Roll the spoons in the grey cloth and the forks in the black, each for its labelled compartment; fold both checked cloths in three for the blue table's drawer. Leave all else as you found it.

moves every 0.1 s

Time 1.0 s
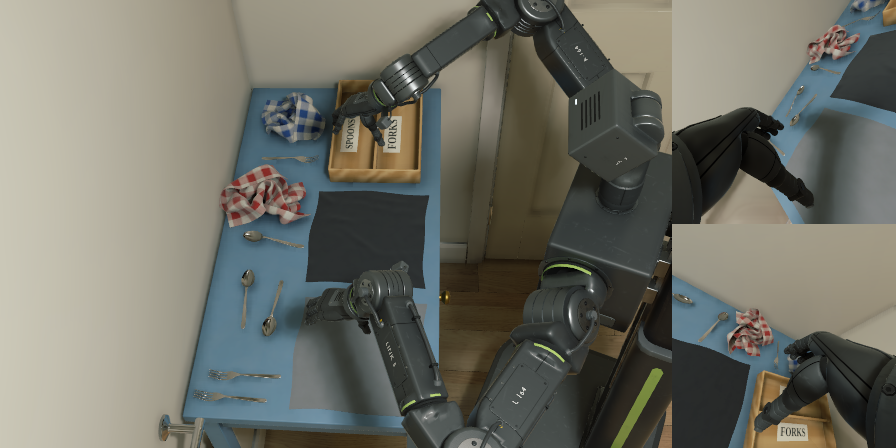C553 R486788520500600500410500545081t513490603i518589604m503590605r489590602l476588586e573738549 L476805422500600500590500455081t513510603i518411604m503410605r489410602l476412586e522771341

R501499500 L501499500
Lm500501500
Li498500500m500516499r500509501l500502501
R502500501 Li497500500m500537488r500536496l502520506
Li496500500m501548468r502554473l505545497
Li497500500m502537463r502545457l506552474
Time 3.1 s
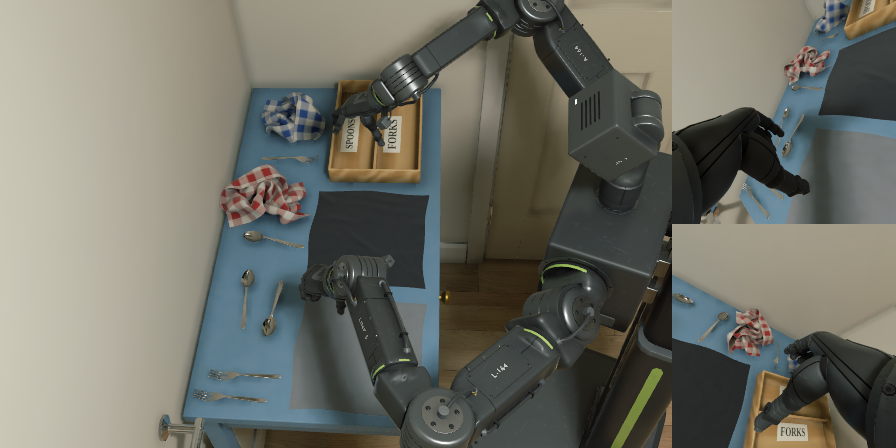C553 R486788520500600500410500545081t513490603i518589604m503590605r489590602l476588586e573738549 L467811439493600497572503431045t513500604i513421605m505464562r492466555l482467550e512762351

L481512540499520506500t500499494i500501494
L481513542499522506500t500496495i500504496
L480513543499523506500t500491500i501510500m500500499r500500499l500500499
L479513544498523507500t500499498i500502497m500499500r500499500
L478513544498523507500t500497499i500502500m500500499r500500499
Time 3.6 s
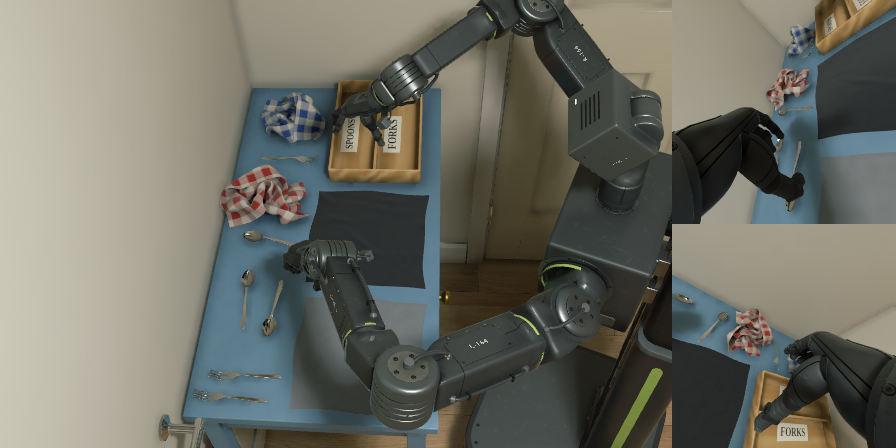C553 R486788520500600500410500545081t513490603i518589604m503590605r489590602l476588586e573738549 L458817457484599497546505412036t513494599i513428600m505463562r492466555l482467550e502759367

L478514544498523507500t500492498i500507499m500500498r500500498l501500499
L479513544499523507500t500500495i500501494m500500501r500500501l501500501
L479513544499523507500t500501494m500500501r500500501
L479512543499523506500t500503495i500497494l500500501
L480513541499522506500t500498496i500502496
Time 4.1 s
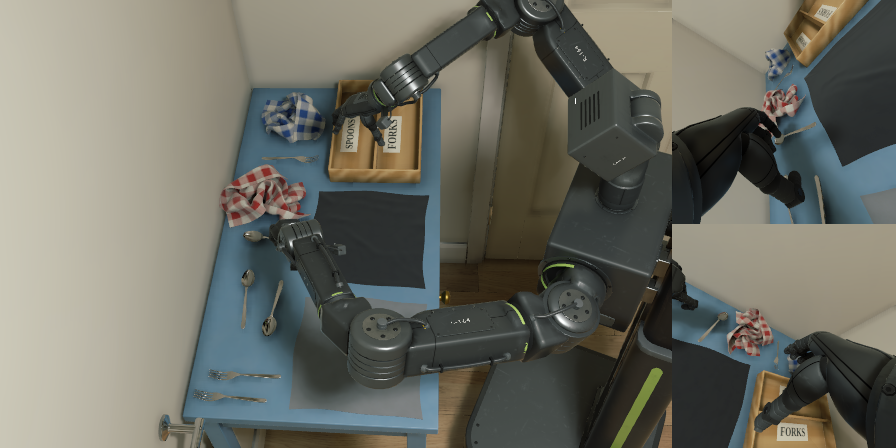C553 R486788520500600500410500545081t513490603i518589604m503590605r489590602l476588586e573738549 L448822475476597501514504401034t513493593i513429594m505463562r492466556l482467550e494763385

L480512540499521506500t500496499i500501500
L482512537499520506500t500493500i501507499m500500498r500500498l500500499
L483510535499518506500t500499499i500501499m500501500r500500499l501500500
L485510531499517505500t500498498i500502498m500500501r500500501l501500500
L486508528499515505500i500502499m500500501r500500501l500500501
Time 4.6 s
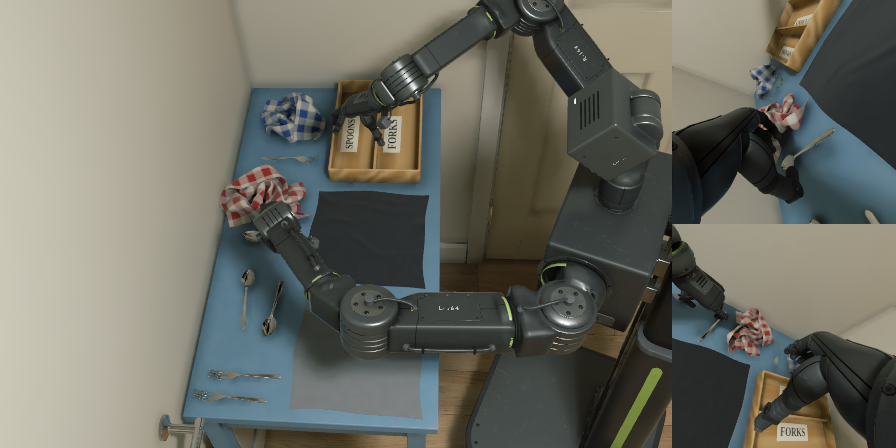C553 R486788520500600500410500545081t513490603i518589604m503590605r489590602l476588586e573738549 L440827490470595506486502401026t513488591i513434591m505464562r492466555l483467550e490774403

L489508523499513504500t500497499i500505500
L491506520499510504500t500498500i500502500
L494504515499508503500t501493499i501506498m500500498r500500498l500500498
L496502510500506502500t501497500i501503500m500499500r500500499l500500499
L498501506i500503500m500500501r500500501
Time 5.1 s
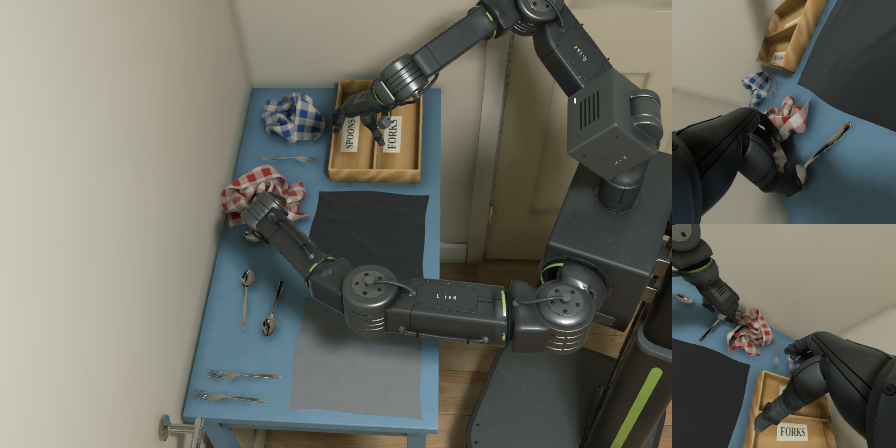C553 R487788520500600500410500545081t513490603i518589604m503590605r489590602l476588586e573738549 L436830497468594509473500404018t514482590i514440591m505463562r492466554l482467549e491780416

Lt500499500i500500501m500500501r500500501
Lt500497499i501505499m500500499r500499500
Lt501489497i502512496m500500497r500500497l501499498
L502500499t500499500i500502500m500501500r500501500l501500500
Lt500502501i499495501m500500501r500500501l500500501
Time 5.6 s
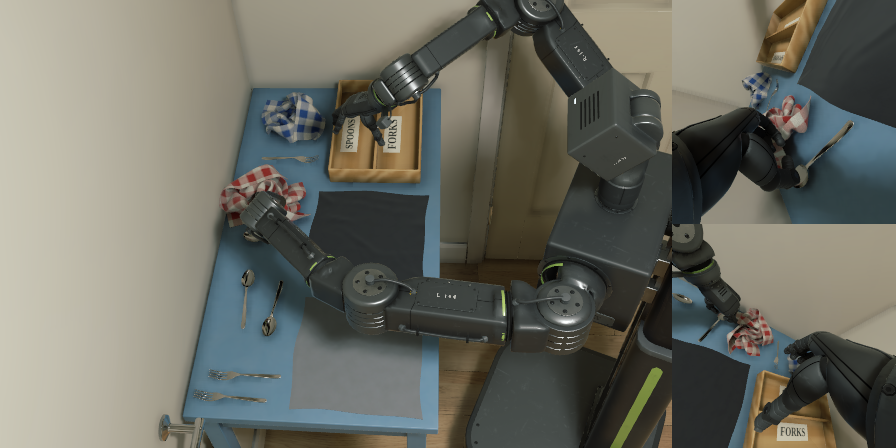C553 R487788520500600500410500545081t513490603i518589604m503590605r489590602l476588586e573738549 L436830498467594510472500404009t514477589i515447590m505464561r492467554l482467549e491781417

hold
L501500499i499496501l500500501
L499504499
L497510499
L494518499t500497499i500503499m500500499r500500499l500500499
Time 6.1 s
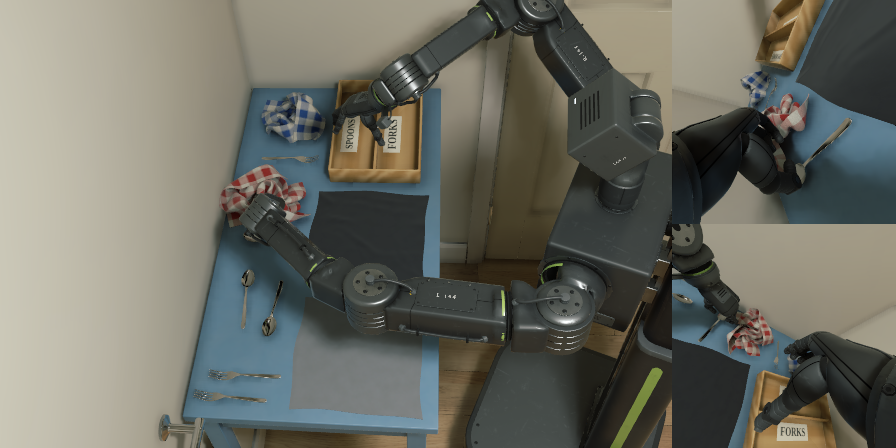C553 R487788520500600500410500545081t513490603i518589604m503590605r489590602l476588586e573738549 L435832498467594510472500404016t514481590i514440591m505463562r492466556l482467550e491782418

L492524499t500499500i500501500m500501500r500501500l501500500
L493525499t500496499i500503499m500500499r500500499l500500499
L495523499t500501501i500500501m500500501r500500501l500500501
L498517499t500500501
L499512499
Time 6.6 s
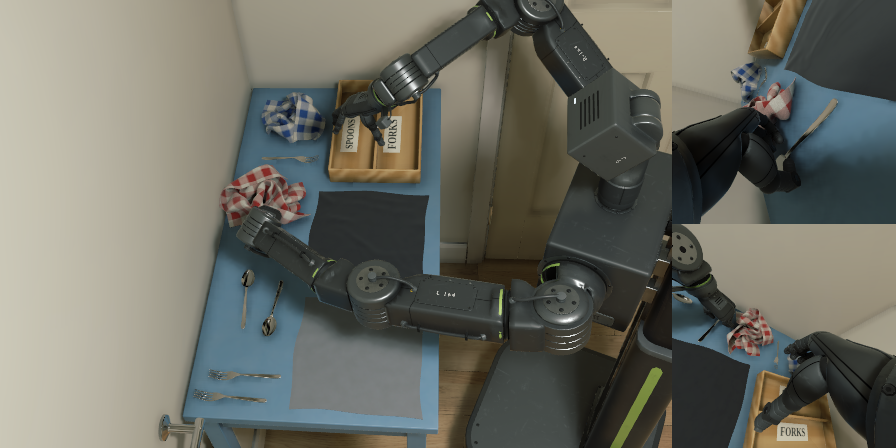C553 R487788520500600500410500545081t513490603i518589604m503590605r489590602l476588586e573738549 L432842498468594510472501404014t514479591i514442592m505463562r492466556l482467550e493788424

L501509499
L501507499
L502505499r500500499
L502503499
hold
hold
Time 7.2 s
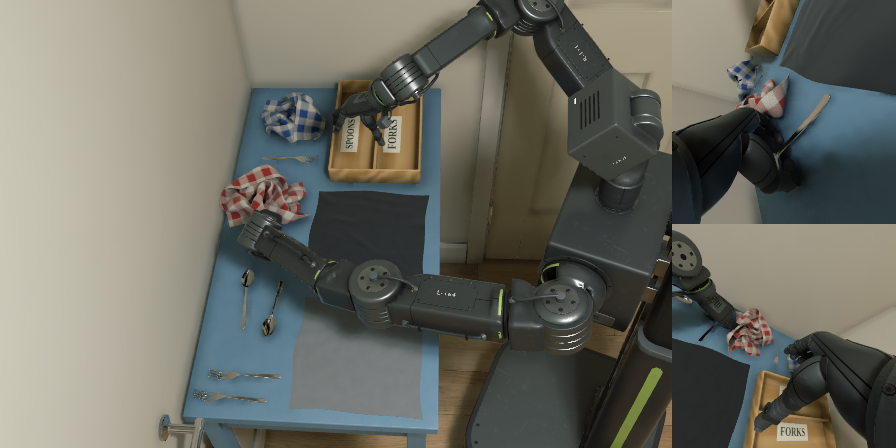C553 R487788520500600500410500545081t513490603i518589604m503590605r489590602l476588586e573738549 L432844498467594510473501404013t514479591i514442592m505463563r492466555l482467551e494790426

Lt501497500i501504500
Lt501495500i501505500
hold
Li500505500
Li500505500
Lt500499500i500505500
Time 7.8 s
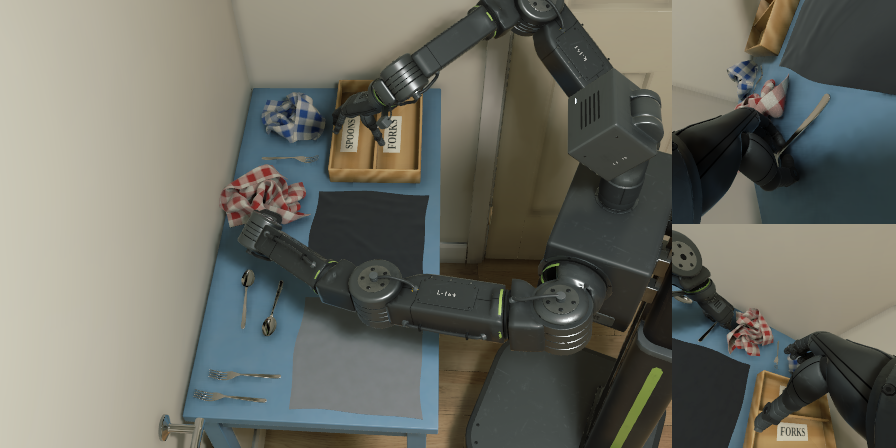C553 R487788520500600500410500545081t513490603i518589604m503590605r489590602l476588586e573738549 L432844498467594510472501404005t515474591i515449591m505463563r492466555l482467551e494790426

Lt500498500i501505500
Lt500497500i501505500
hold
Lt500496500i500504500
Lt500496500i500504500
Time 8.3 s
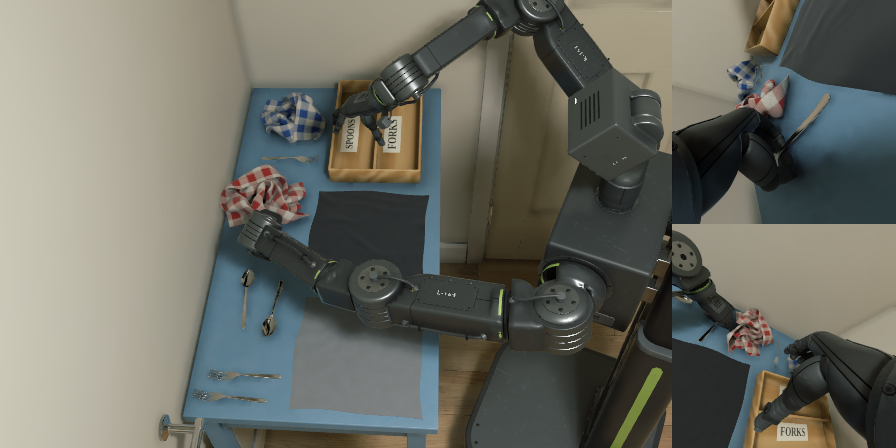C553 R487788520500600500410500545081t513490603i518589604m503590605r489590602l476588586e573738549 L432844498467594510472501404000t514471591i516455591m505463563r492466555l482467551e494790426

hold
Lt500496500
Lt500496500
Lt500496500
Lt501500499
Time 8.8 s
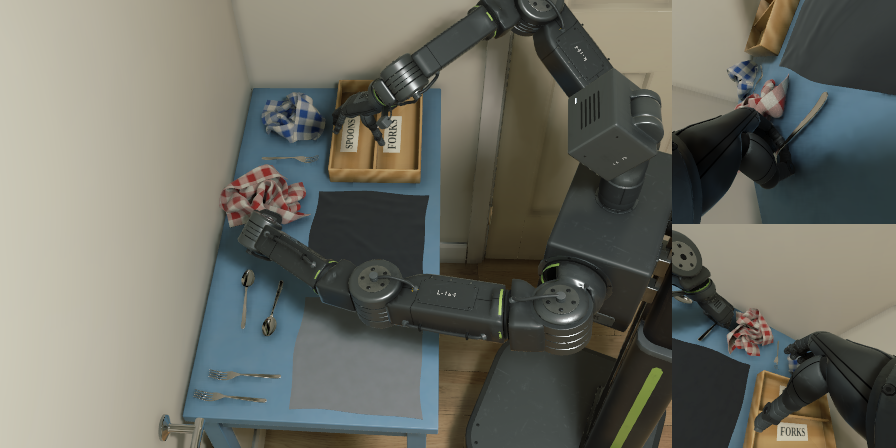C553 R487788520500600500410500545081t513490603i518589604m503590605r489590602l476588586e573738549 L432844498467594510472501404000t514467591i516457591m505463563r492466555l482467551e494790426

Lt501497498i501504498m500500499r500500499l500500499
Lt501495497i501506497m500500497r500500497l501500498
hold
Lm500500497l501500498
Lm500500497r500500498l501500498
Lr500500498
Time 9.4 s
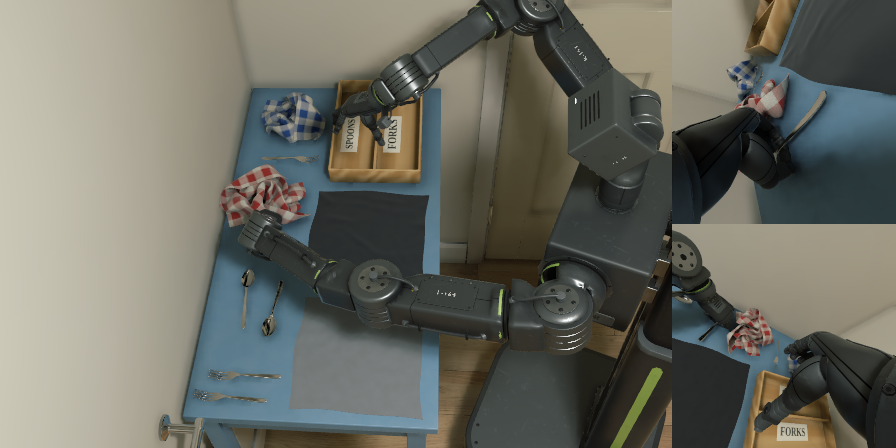C553 R487788520500600500410500545081t513490603i518589604m503590605r489590602l476588586e573738549 L432844498467594510472500404000t514466590i516458591m505463558r492466552l483467547e494790426

Lm500500497r500500498l500500498
Lr500500498l500500498
Lm500500497r500500498l500500498
L502499499r500500498l500500498
L502497499m500500498r500499498
L502494499m500499498l500499499
L502490499l500499499
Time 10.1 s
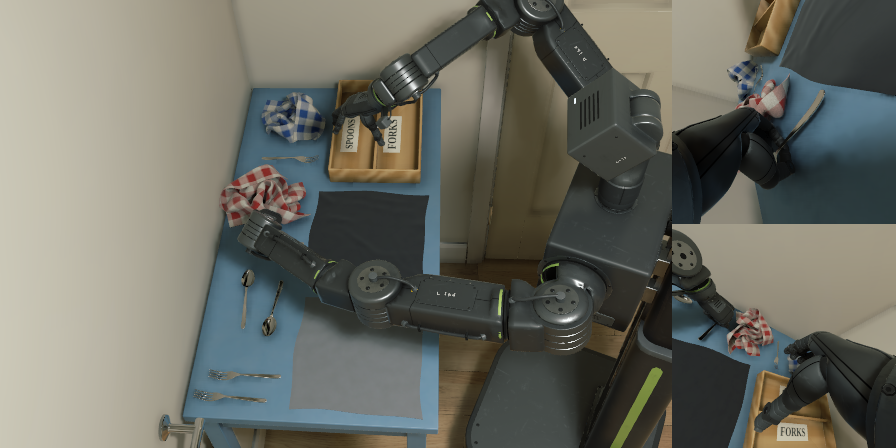C553 R486788520500600500410500545081t513490603i518589604m503590605r489590602l476588586e573738549 L432844498467594510472500404000t514466590i516458591m506463553r492466548l482467544e494790425

L502487499t501496498i501503498m500499500r499499499e499491499
L502485499t501498499i501502499m500500502r499499501l500499500
L501483499i500502499m500501503l500500501
L502483499r500500502l500500502
L502483499m500501502
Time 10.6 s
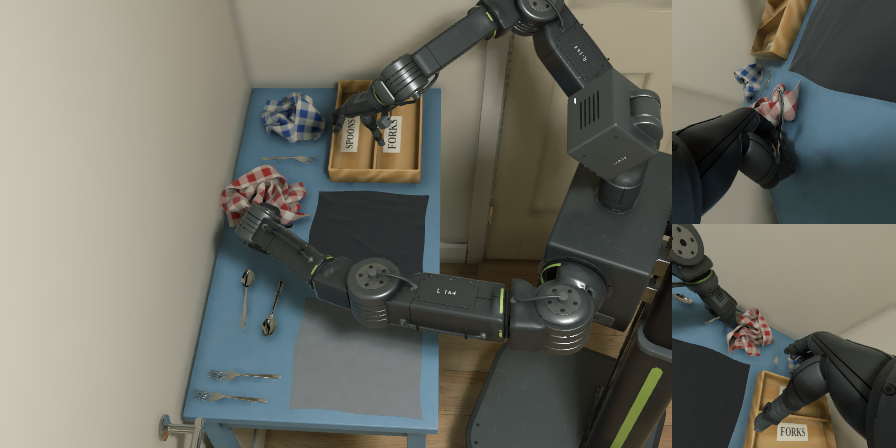C553 R487788520500600500410500545081t513490603i518589604m503590605r489590602l476588586e573738549 L432838498467594510472500404000t514467590i516458591m506463556r491465549l482466545e493786424

L502485499r500500502
L502487499m500500501r500500501
L501490499
L502494499
L502497499
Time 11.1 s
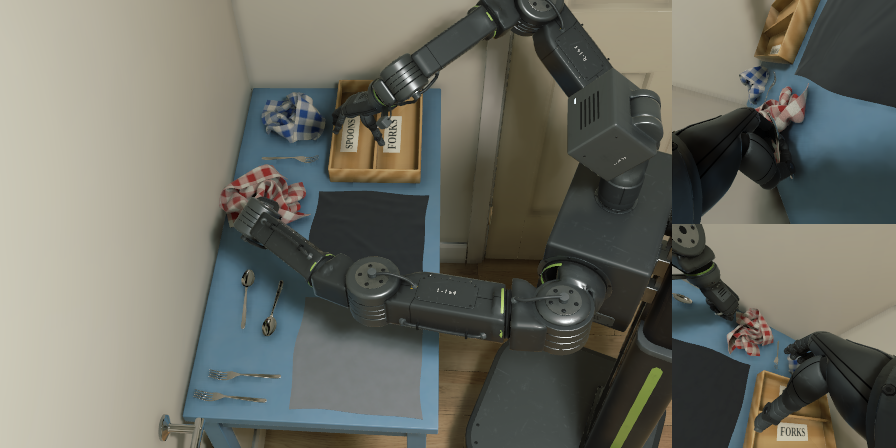C553 R487788520500600500410500545081t513490603i518589604m503590605r489590602l476588586e573738549 L432833498467594510472500404000t514467590i516458591m506463557r491465550l482466546e492784423

hold
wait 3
L503498499
hold
L503498498
hold
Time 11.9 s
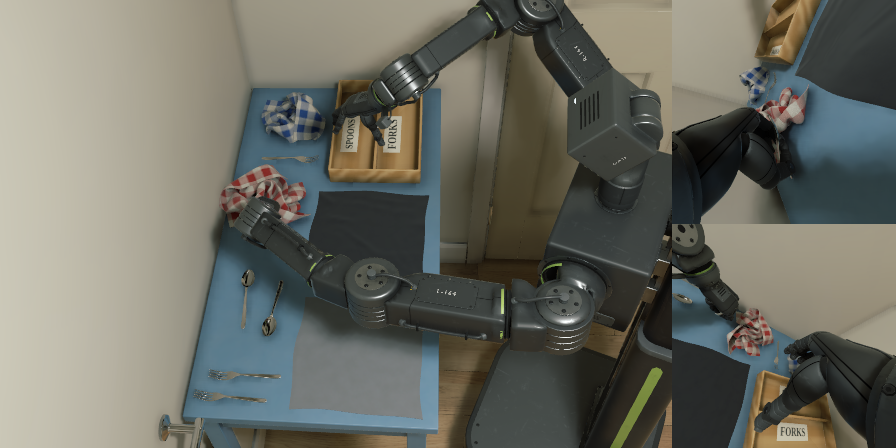C553 R487788520500600500410500545081t513490603i518589604m503590605r489590602l476588586e573738549 L432833497467594510473500404000t514467590i516458591m506463557r491465550l482466546e492783422

hold
hold
L502500500
L502502500
L502504500
L502507499
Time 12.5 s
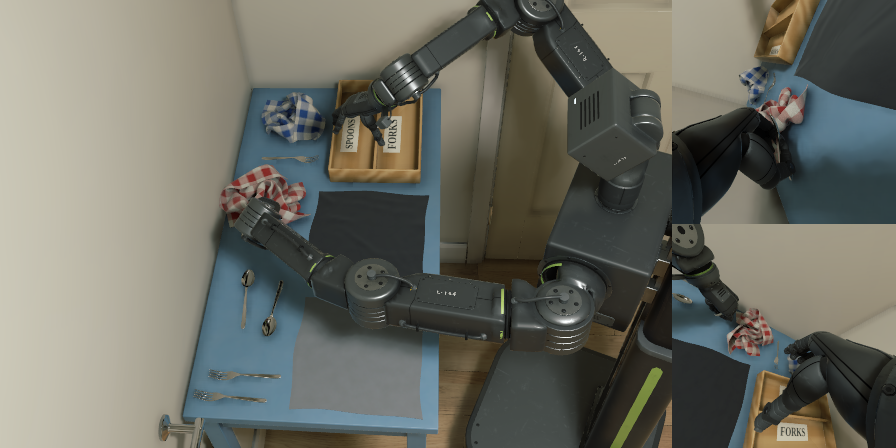C553 R487788520500600500410500545081t513490603i518589604m503590605r489590602l476588586e573738549 L432834497467594510472500404000t514467590i516458591m506463557r491465550l482466546e492784422

L502509499
L502511499
L501511499
L502512499
L502512499
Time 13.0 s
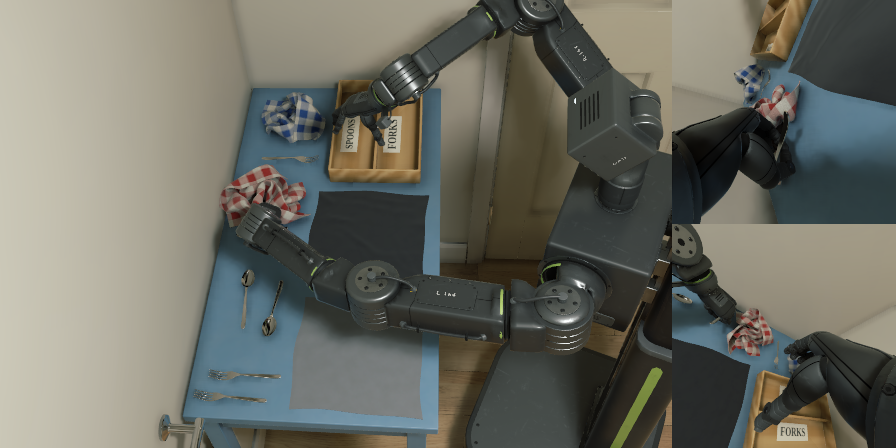C553 R487788520500600500410500545081t513490603i518589604m503590605r489590602l476588586e573738549 L432839497467594510472501404000t514467590i516458591m506463557r491465550l482466546e492786423

L502512499
L501511499
L502510499
L502507500
L502504500
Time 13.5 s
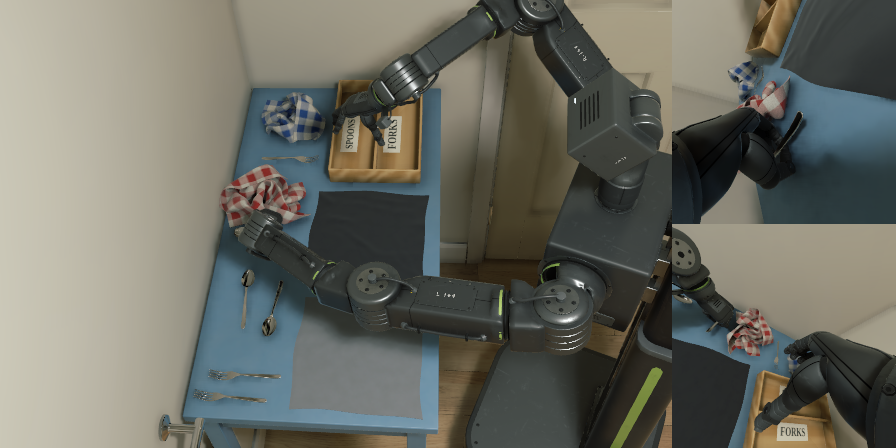C553 R487788520500600500410500545081t513490603i518589604m503590605r489590602l476588586e573738549 L432844497467594510472500404000t514467590i516458591m506463557r491465550l482466546e493789424

hold
hold
hold
hold
Lt500502500i500497500m500500502r500500501l501500501
Lt500509501i499488501m500500504r500500502l500500501
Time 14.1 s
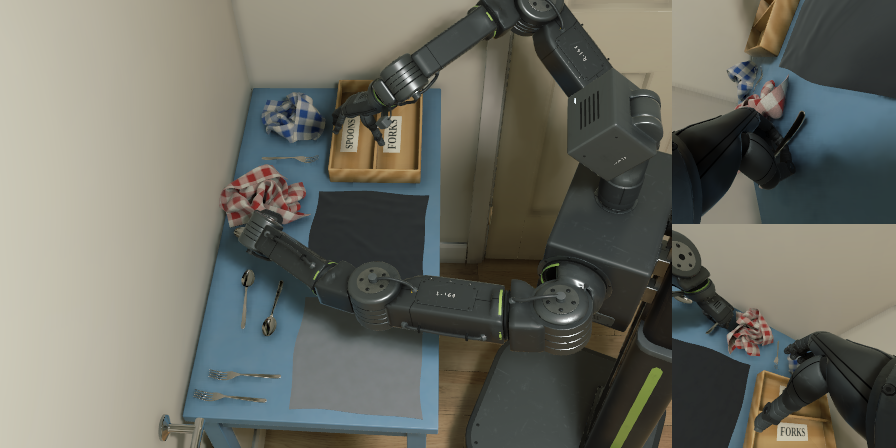C553 R487788520500600500410500545081t513490603i518589604m503590605r489590602l476588586e573738549 L432844497467594510472500404000t514467590i516457591m506464557r491465551l482466546e493790424

Lt500513501i498484500m500500504l501502503
Lt499512500i498485500m500500504
Lt499509500i498490500r500500502l501501502
Li499496500l500500501
Lt500502500l500500501
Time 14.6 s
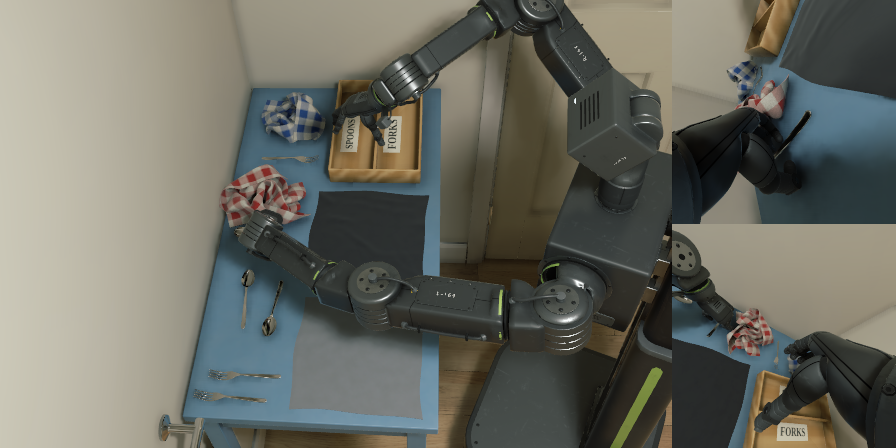C553 R487788520500600500410500545081t513490603i518589604m503590605r489590602l476588586e573738549 L432844497467594510472500404018t514482591i514439592m506464562r492465554l482468549e493790424

Lr500500501l500500501
hold
Lr500501501
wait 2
L502495499
L503490499
L504483499
L504478498
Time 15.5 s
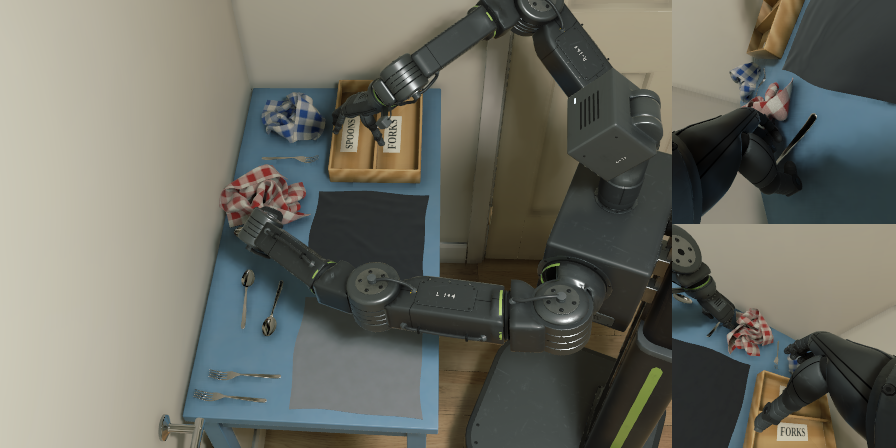C553 R487788520500600500410500545081t513490603i518589604m503590605r489590602l476588586e573738549 L433841498467594510472500404018t514482591i514439592m506464562r492466555l482468550e493788423

L504479498e497486495
L504482499
L503489499
L502494499
hold
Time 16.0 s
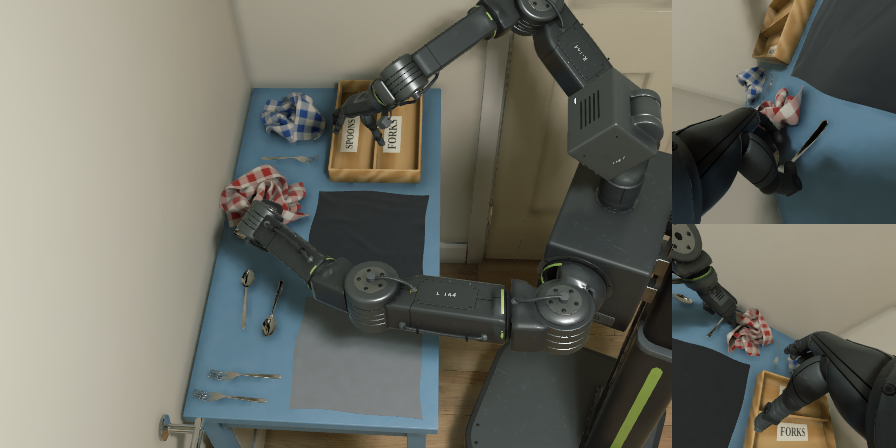C553 R486788520500600500410500545081t513490603i518589604m503590605r489590602l476588586e573738549 L433835497467594510472500404018t514482591i514439592m506464562r492466555l482468550e492784420

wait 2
Lt500502503i500497505m499500504
Lt500509510i501488511m499496518
Lt500519513i502478512m499477536
Lt501525509i504477507m500456538
Lt500520503i504487502m499455524
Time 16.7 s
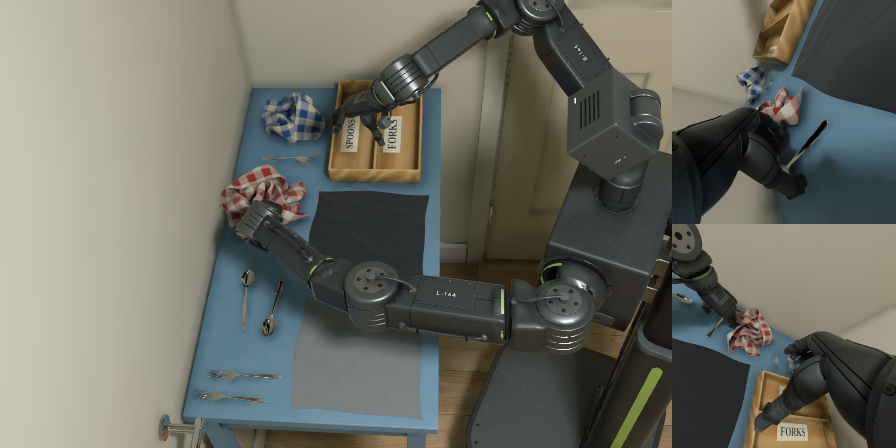C553 R487788520500600500410500545081t513490603i518589604m503590605r489590602l476588586e573737549 L433835497467594510472500404055t514499604i515418605m504445598r492466555l482468550e492784420

Lt499511500i504496501m502467508
Li503497500m501483500
hold
hold
hold
Lt500497501i500503501m500503500
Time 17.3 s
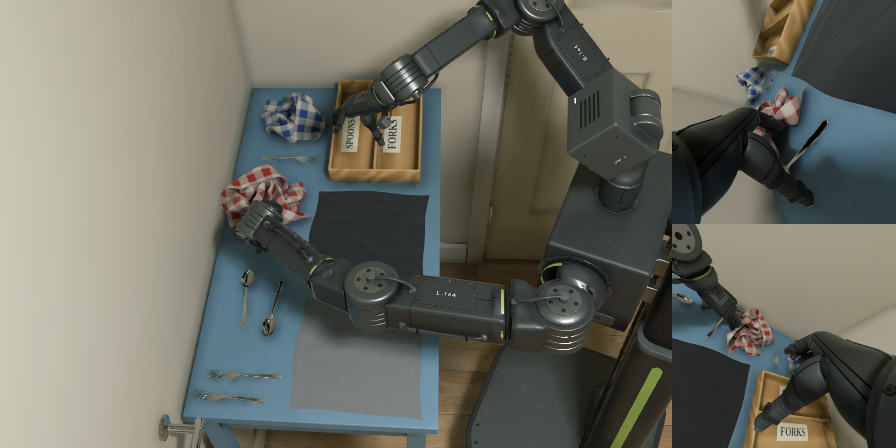C553 R487788520500600500410500545081t513490603i518589604m503590605r489590602l476588586e573737549 L433835497467594510472500404081t513510603i520411604m505410605r492466555l482468550e492784420

L501499499t500492502i500502500m500502500
L501499498500499500500t500487502i500504501m500504500r500500499l500499499
L500499498t500493500i500503500m500504500r500500501l500499500
L500499497499498500500i500507499m500505500
L500499497500498500500t499499499i500506499m500507500r500500501l500500501
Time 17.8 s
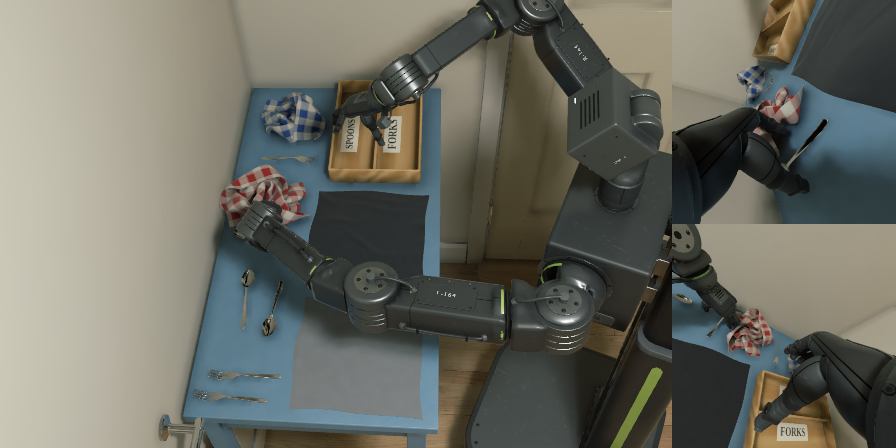C553 R487788520500600500410500545081t513490603i518589604m503590605r489590602l476588586e573737549 L433836497467594509474500404069t513500605i519420607m505416605r492466555l482467550e492784420

L500499497500498501500t499495500m500511500
L500499497500498501500t500495500i501495499m500502500
L499499498500498500500t500490500i500498500m500503500r500500498l501500499
L499499498500498500500t500496500i500505500m500503500r500501500l501500500
L499499498t500495500i500511500m500510500r500501500
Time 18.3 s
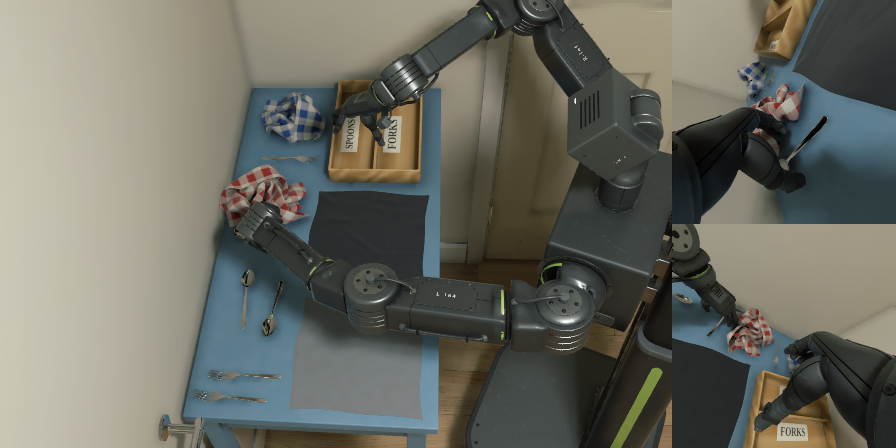C553 R487788520500600500410500545081t513490603i518589604m503590605r489590602l476588586e573738549 L432835496467594508476500403056t513492604i520423606m505423605r492466555l482467550e492783419

L500499498500499500500t500496500i500510500m500512500r500500501
L499500499i500509500m500505500
L499502500t500496500i500504500m500505500
L499505500t500497500i500505500m500504500
L498507500t500496500i500504500m500505500
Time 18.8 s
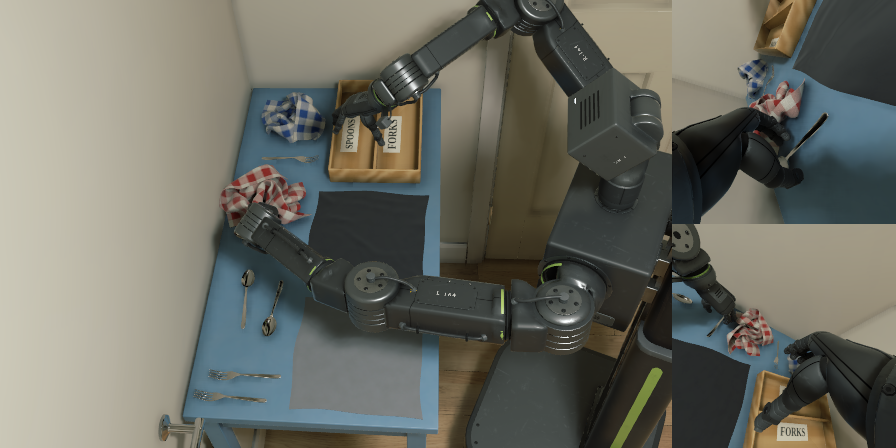C553 R487788520500600500410500545081t513490603i518589604m503590605r489590602l476588586e573737549 L431836496467594508477500403039t513487604i520435606m505435605r492466556l483467550e492784421

L498508500t500496500m500504500
L498508500
L500507500t501492499i500505499m500504499r500500498l500500498
L500506500t500501500i500501500m501500500r500500499l500501500
Lt500497499i500503499m500502499l500500499
